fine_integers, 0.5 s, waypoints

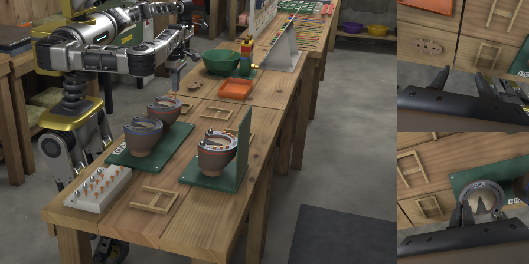R 363 80 1035, 0 0 -100, -4 -100 0, 5. L 300 390 1063, 0 0 -100, -7 -100 0, 60. Base. Camera 864 -1457 1653, -23 87 -44, 96 27 2
36323,8022,103499,31407,-669,-64,481,30001,39018,106316,-31366,1109,4,5959,0,0,0

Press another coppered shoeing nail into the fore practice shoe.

36335,8024,101604,31412,-670,-68,0,29998,39015,106317,-31365,1110,4,5959,6,0,0
